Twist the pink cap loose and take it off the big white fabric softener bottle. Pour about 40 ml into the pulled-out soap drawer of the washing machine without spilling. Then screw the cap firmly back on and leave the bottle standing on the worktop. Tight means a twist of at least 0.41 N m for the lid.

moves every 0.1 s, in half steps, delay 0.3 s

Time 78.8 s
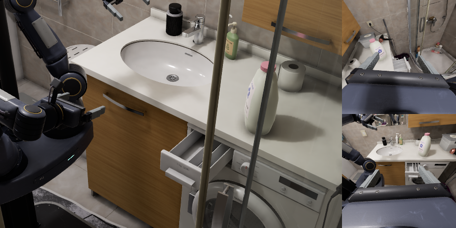C537 R449716541546532583588501452110e356687533 L479705665565534432424525439110e381693655

hold
R498494501 L500494500
R498480501e500482500 L500480500e500482500
R500462500e500464500 L498464501e500464500
R500452500e500454500 L498454501e500454500
R500456500e500456500 L498456501e500456500
R498466501e500460500 L500464500e500460500
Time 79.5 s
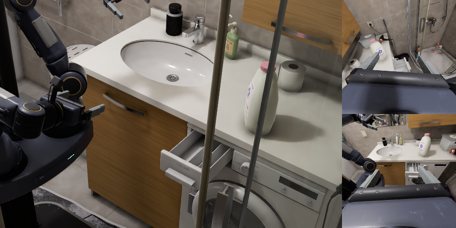C537 R449713541545532583588501452110e356686533 L479702665565534432424525439110e382692655

R498482501e500476500
R500496500
hold
hold
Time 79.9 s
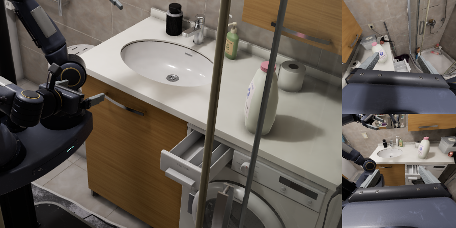C537 R449705541546532583588500452110e356676533 L479694665565534432424525439110e382683655

R499498503
hold
L508502499
L522506497501498502500
L546514493499498504500
L566522490498496507500
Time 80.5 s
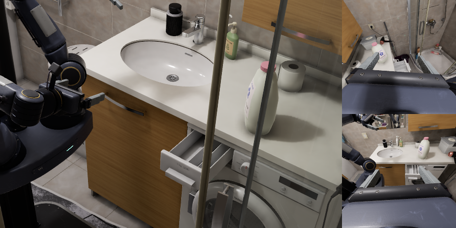C537 R449705541546532583588501452110e357676533 L479694665565534432424525439110e381682655

L588530485498496507500
L600532483500494506500
L602534483501494508500
L602534483499494509500
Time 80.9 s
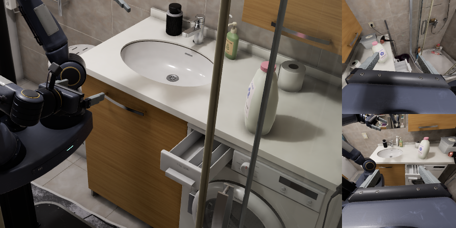C537 R449705541546532583588501452110e356676533 L488697664565536433425523438110e387679656

L604534484499492509500
L604534484498492507500
L604534484500494506500
L602532483499494509500
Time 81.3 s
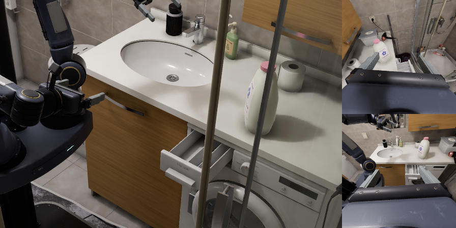C537 R449705541546532583588501452110e356676533 L509704661565540435426518436110e403675661

L604532482499492509500
L602532483500492506500
L602532483500494506500
L601532485498494507500
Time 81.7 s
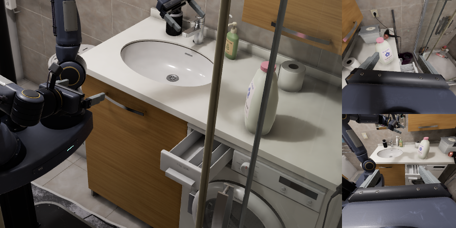C537 R449705541546532583588501452110e356676533 L532712657565543438427512432110e422674664

L602532483499494509500
L602532483499492509500
L604532482500492506500
L602532485500494506500
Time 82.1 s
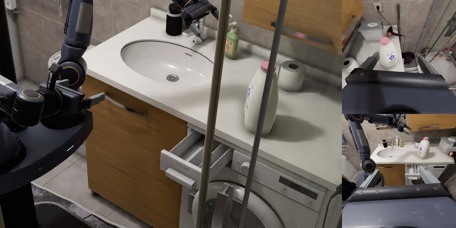C537 R450705541546532583588501452110e356676533 L554719654565547440430508429110e442676665

L592528486498494507500
L578524487499494504500
L556516490499496503500
L534508495
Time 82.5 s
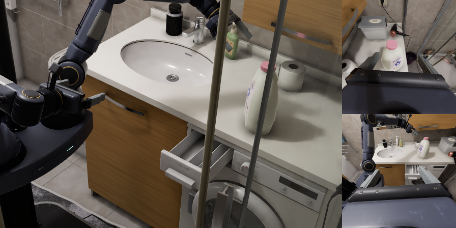C537 R450705541546532583588501452110e356676533 L576727650564551443432503426110e463685663

L515502499500498500500
hold
hold
hold
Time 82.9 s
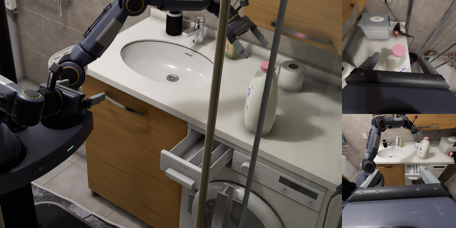C537 R450705541546532583588501452110e356676533 L589732648564553444434500425110e476693661

hold
hold
L496494499
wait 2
L496498501
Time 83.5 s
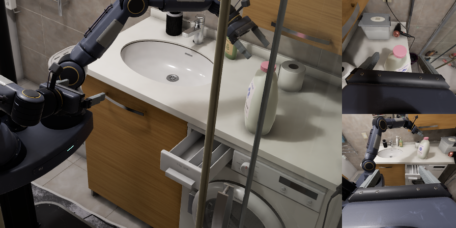C537 R450705541545532583588501452110e356676533 L590732648564553445435500424110e476693661

hold
L498498501500500500496
L501500496
L504506492500500500485
L510516486
L516524480500500500474
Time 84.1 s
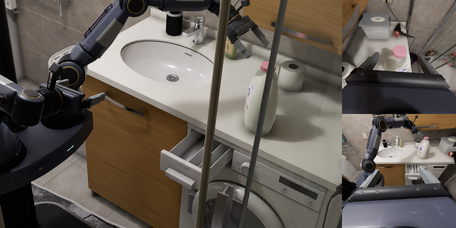C537 R450705541545532583588501452110e356676533 L590731648564553445435500424110e476693661

L521530476
L523532475500500500492
L523530475
L522524478500500500496
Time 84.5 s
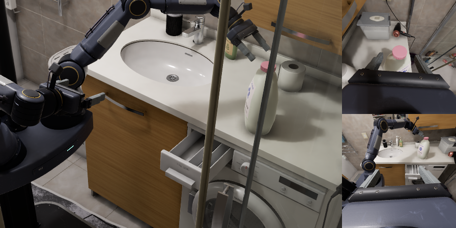C537 R450705541545532583588501452110e356676533 L593735645564553445435500424083e479695660

L518520479
L514512485
L509508489
L504504492
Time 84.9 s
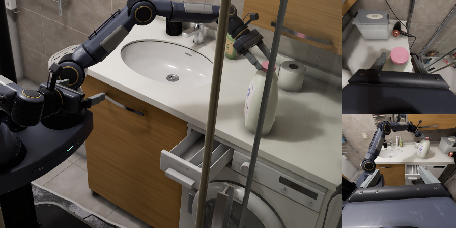C537 R450705541546533583588501452110e356676533 L598742640564553444434500425071e484700658

L501500496
hold
hold
L496498501500500500460
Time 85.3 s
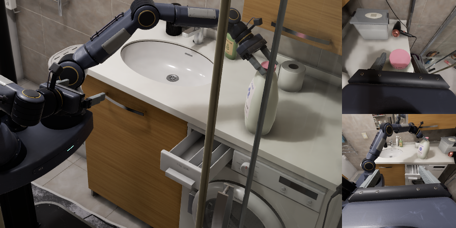C537 R450705541545533583588501452110e356676533 L601744638564553444435500424071e487703657

L496498501500500500460
L496498501500500500460
hold
L497498499499500498460
L498498501499498498490
L498498501500498500490
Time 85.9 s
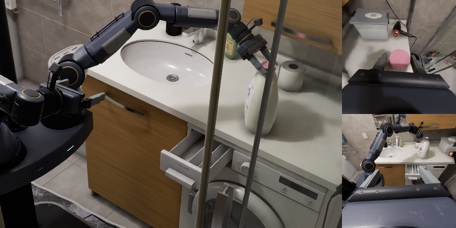C537 R450705541545532583588501452110e356676533 L601744638564553444435499424057e487703657

L498498501500500500490
hold
hold
hold
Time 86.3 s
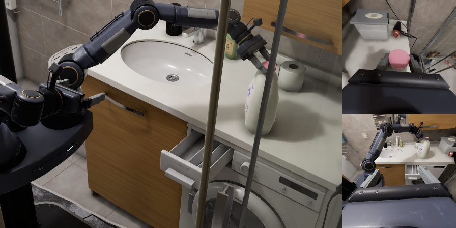C537 R450705541545532583588501452110e356676533 L601744637564553445435500424053e487703657

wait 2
L494492502
L489488504
L480478509500498500500
L471470514500496500500
L455468522499490498500
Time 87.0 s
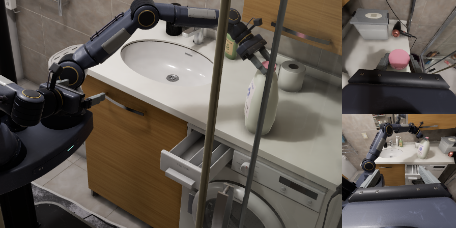C537 R450705541545533583588501452110e356676533 L601744638564553445435500424053e486703657

L440472529499484498500
L428480537500478500500
L421490541500472500500
L420494544500470500500
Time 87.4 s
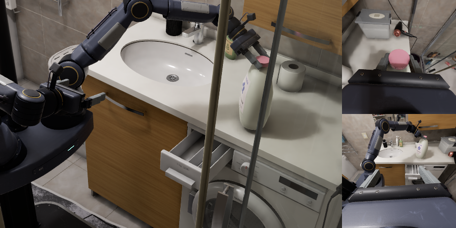C537 R450705541545533583588501452110e356676533 L594740641567553448439500421053e480696658

L418494544500470500500
L418496546501470502500
L421498541498472501500
L432502536498476501500
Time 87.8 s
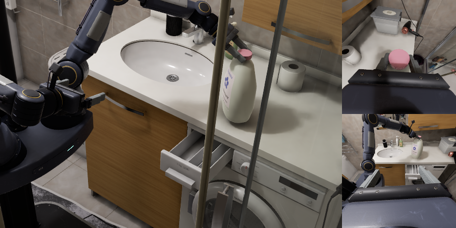C537 R450705541545533583588501452110e356676533 L578739650577553463457500410053e462683661

L444508529500480500500
L462514519500488500500
L479516511500494500500
L489512506
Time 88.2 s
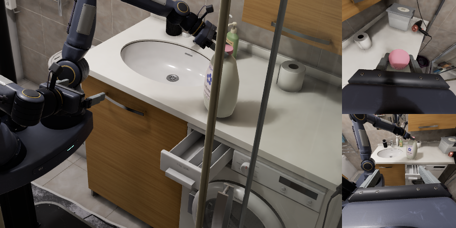C537 R450705541545533583588501452110e356676533 L563740658582553479475500403053e445677664

L495510504499498498500
hold
L497500499
hold
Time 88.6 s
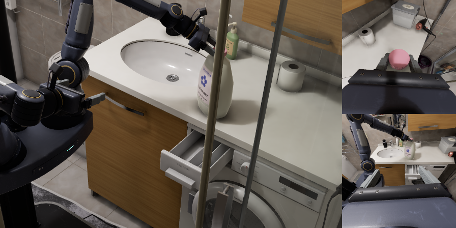C537 R450705541545533583588501452110e356676533 L559743661583554483479500402053e441676665

hold
hold
L496498501500500500533
hold
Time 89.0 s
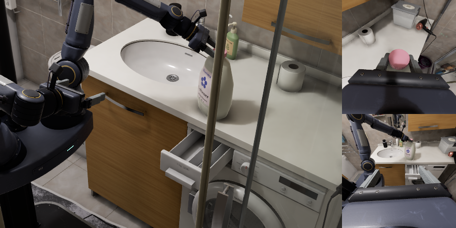C537 R450705541545532583588501452110e356676533 L560744661583553483480500402053e442676665

hold
hold
L497500499
L497500499
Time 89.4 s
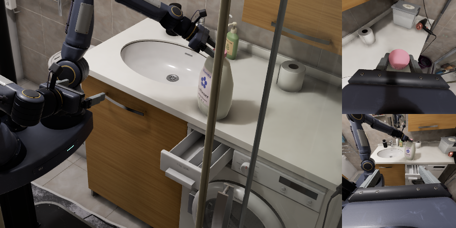C537 R450705541545532583588501452110e356676533 L560744660583553483480500402053e442676665

L496496499
L488490502500502500500
L479482505500504500510
L470474506500504500500
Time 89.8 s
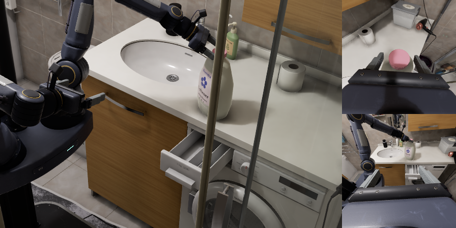C537 R450705541545532583588501452110e356676533 L559744660583553483480500402086e442676665

L462468506500506500519
L456466508500510500500
L458470514497514499520
L468480519497520497500
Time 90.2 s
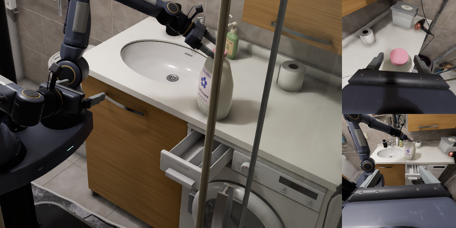C537 R450705541545532583588501452110e356676533 L555740661583553481477500403086e437675666

L480492523494526494500
L491504524493530492500
L498512526492532490500
L499514530492534490500
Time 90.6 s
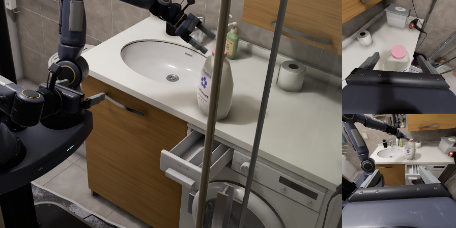C537 R449705541545532583588501452110e357676533 L548735664580551470466499406110e429675667

L499514530492536490500
L497514528490536491500
L497514528490534491500
L495514529490536489500
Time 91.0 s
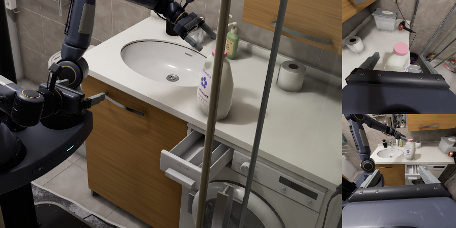C537 R450705541546532583588501452110e356676533 L547738670574544449444497417110e441676665

L495514529490536489500
L495516529490536491500
L494514527493532492500
L493512523493528492500
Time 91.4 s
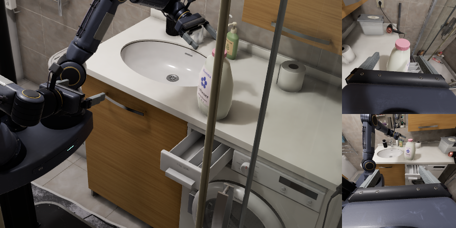C537 R450705541546532583588501452110e356676533 L547741676561535429425497434110e461684665

L494508519494522494500e527544537
L494506513494514496500e511530532
L494500506497508497500e502516518
L496498501
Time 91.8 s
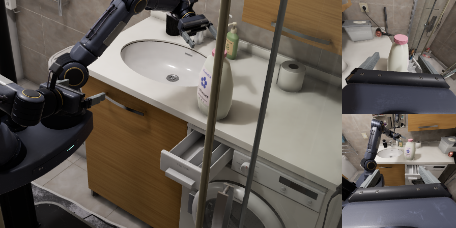C537 R450705541546532583588501452110e356676533 L547744681547529417413499451110e475697673

hold
hold
hold
L501504491
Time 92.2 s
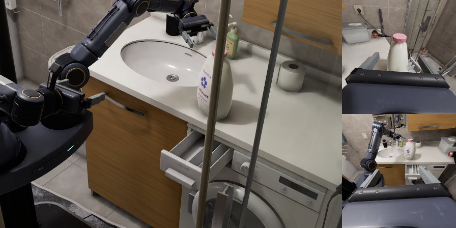C537 R450705541545532583588501452110e356676533 L546745683541526413409500458110e476701677

L506510481
L511522465500498500500
L516530453
L521536442500498500500
L521536444502498499500
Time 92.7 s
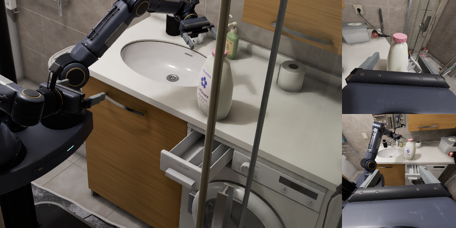C537 R450705541545533583588501452110e356676533 L547746681541526413410500457110e477701677

L522532446
L520524451500498500500
L517516456
L514514461
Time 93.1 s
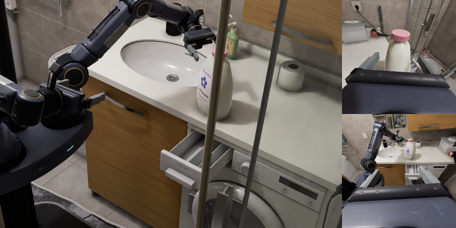C537 R450705541545533583588501452110e356676533 L552754671542526413410500456110e479701673

L511508471
L506506481
hold
hold
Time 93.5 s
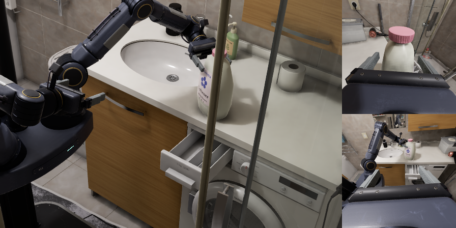C537 R450705541545533583588501452110e356676533 L556758661543526414411500455110e480701670

L496496501500500500460
L496498499500500500460
L497498499500500500460
L497498499500500500460
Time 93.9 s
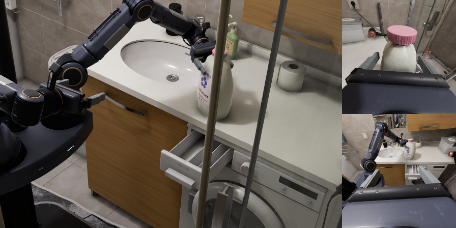C537 R450705541545533583588501452110e356676533 L558759659543526414411500455110e481701669

L498498501500500500460
L496498499502500499490
L496498499501500497490
L496498501499500498490
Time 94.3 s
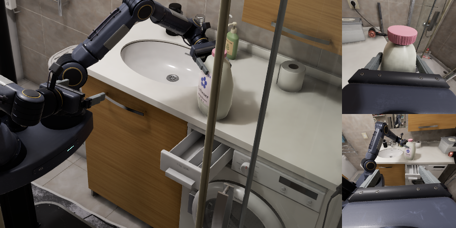C537 R450705541545533583588501452110e356676533 L558759659543526414411499455091e481701669

L498498501
hold
hold
hold
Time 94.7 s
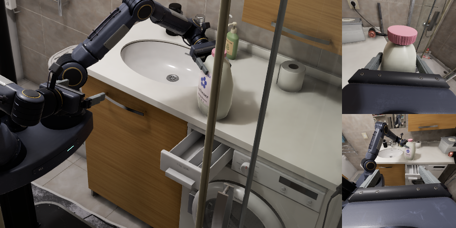C537 R450705541545532583588501452110e356676533 L558759659543526414411500455091e481701669

hold
L495492497
L492486494
L487474487
L483464480500502500500
L472462467499504498500
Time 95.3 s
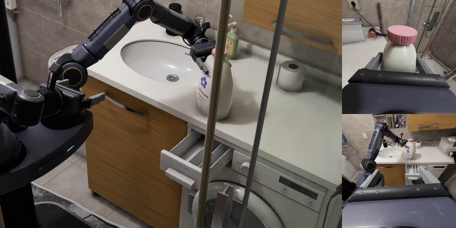C537 R450705541545533583588501452110e356676533 L558759659543526414411500455091e481701669

L462468456499504498500
R497500499499502503500 L453480442497506499500
R499502498496504506497 L446488434497508499500
R502504499491506510500 L440494427498510501500
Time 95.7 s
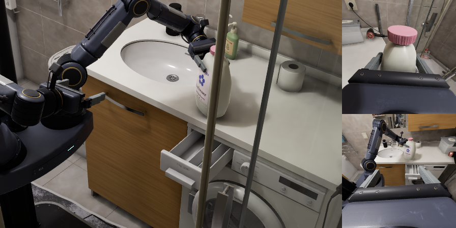C537 R450705541545533583588501452110e356676533 L554754655542527413410500456091e476695667

R503506501486510515494 L437494426500512500500
R504508501482514521500 L437496426500512500500
R506510500479516524497 L440496427499510498500
R508510497477516525500 L440496427500510500500
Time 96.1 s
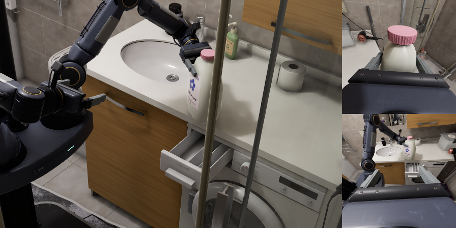C537 R450706541546537581586503450110e356676533 L544752641538526411408500460091e468688664

R508510497477516527497 L437496426500510500500
R506510498477518527500 L437496426498512501500
R506510498477518527497 L437498426498510501500
R506510498477516525500 L440498427500510500500
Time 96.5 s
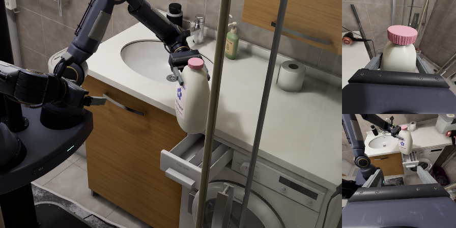C537 R452708541546556569579508440101e354675535 L532752625532526409405500467091e459682662

R506510500477516527497 L437496426500510500500
R504508499477516527500 L440496427498510501500
R504508499477516525497 L440496427498510501500
R504508499477518527500 L437496426500512500500
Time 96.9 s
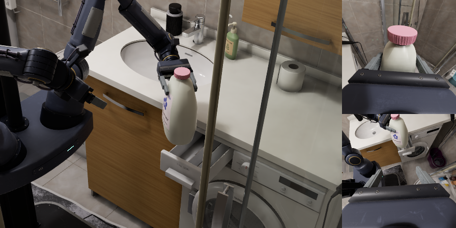C537 R454710541541575552569512429095e356675536 L519753609525526407403500474091e452679662

R504506499477518527497 L438496428500512500500
R504506499477516527500 L437498426498510501500
R504508499477516527497 L438498428498510501500
R504508499477516527500 L438498428500510500500
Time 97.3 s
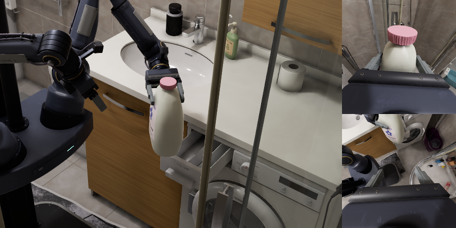C537 R456712540531589534558511419089e362674537 L507753593518526405402500481091e448677662

R502506499477516525500 L438496428500510500500
R505508503480514522500 L440496429500510500500
R511512509484512520497 L437498426498510501500
R522520516488510515500 L438498428498510501500
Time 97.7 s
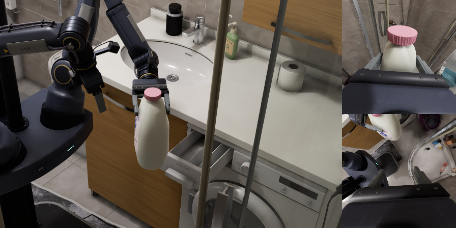C537 R457714540515598515545507411083e373674540 L495753577511526404401500489091e447677661

R531528523492506509500 L439498430500510500500
R535532528 L447496437500508500500
R539536533498500501500 L452496444498508501500
R537534530 L466496463498506501500
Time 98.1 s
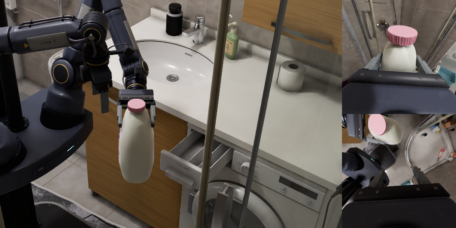C537 R460717542502600502536501407080e383675544 L483753561504526403400500496091e450677658

R532528527 L477496476
R522520520 L490496489
R511512513
R504504505
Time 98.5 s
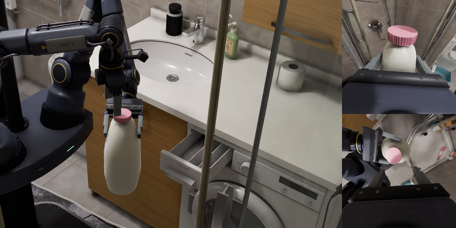C537 R469724548500600500535500406080e391677547 L473753550498526403400499501091e454678652

hold
hold
hold
hold
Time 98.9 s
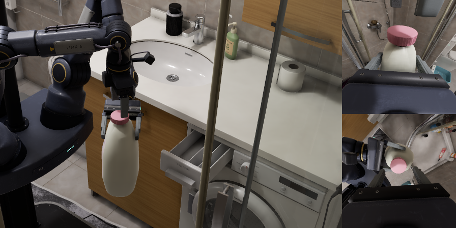C537 R472727551500600500535500406080e394678548 L472753548498526403400500502091e455678652

hold
R494498500
hold
hold
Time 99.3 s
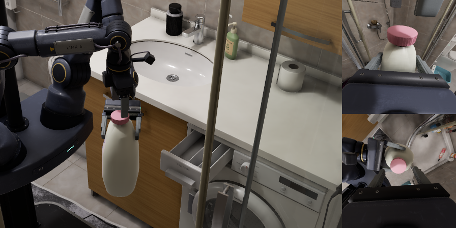C537 R472727551500600500535500406080e394678548 L472753548498526403400500502091e455678652

hold
R498504501500500500497
R497512503498500501491
R497524503496500499500
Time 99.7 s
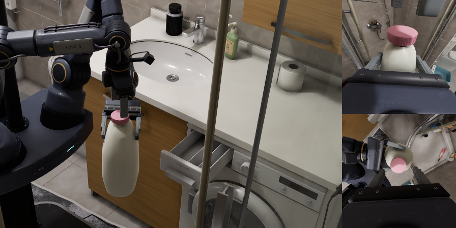C537 R472727551500600500535500406080e394678548 L472753548498526403400500502091e455678652

R497532505494500500487
R499532503
R499530503497500499500
R496522501
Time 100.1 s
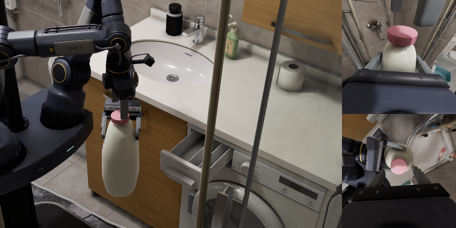C537 R472730551500600498535499406073e394678549 L472753548498526403400500502091e455678652

R496512501
R498504501500500500500
hold
hold
